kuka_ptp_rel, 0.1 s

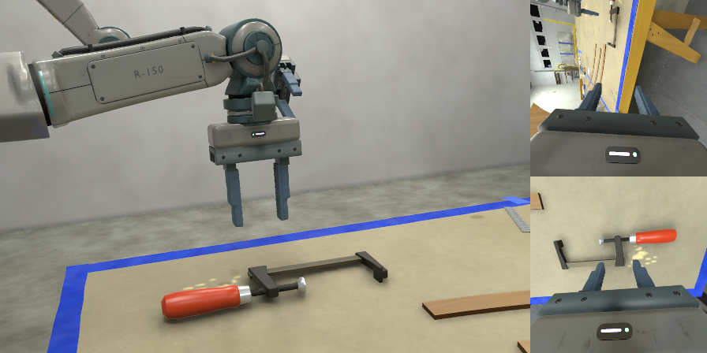R joints -1 33 100 28 -98 -81, 428 -457 108, 0 -8 -100, -100 8 0, 50. L joints 36 -8 51 56 -87 1, 661 -38 185, -4 -88 -46, -1 47 -89, 59. Torso joints 888. Camera 224 -1053 330, 32 91 -26, 94 -35 -5

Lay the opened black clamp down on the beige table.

R: PTP_REL {A1 0.06, A2 0.03, A3 0.00, A4 0.03, A5 -0.06, A6 0.00}
